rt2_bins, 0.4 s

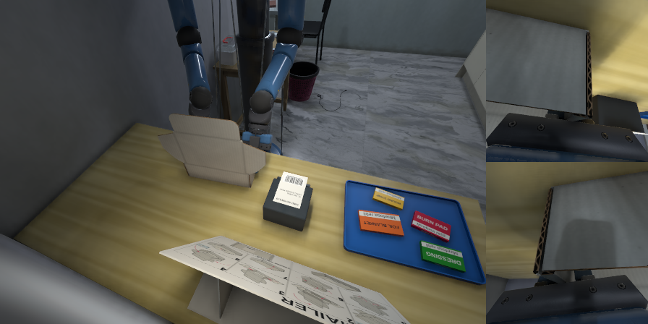R 500 32 31, 58 3 -81, -20 98 -10, 24. L 452 255 33, 60 12 -79, -19 98 0, 13. Base. Camera 897 491 635, -57 -35 -75, -45 89 -7

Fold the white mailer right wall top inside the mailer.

0 128 129 131 128 128 128 189 128 128 128 128 128 128 233 128 128 128
